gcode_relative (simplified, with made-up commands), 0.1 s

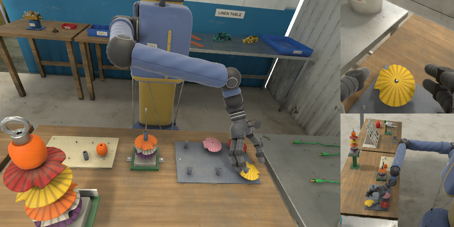R 890 378 78, 69 28 -67, 47 -88 12, 98, tips 0 -61 177, 15 59 178, -15 59 178. Base. Camera 1361 -14 655, -80 8 -60, 4 100 9

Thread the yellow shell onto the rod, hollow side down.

G91 G1 X0.9 Y0.2 Z-8.6 A0.0 B0.0 C0.0 S98.1
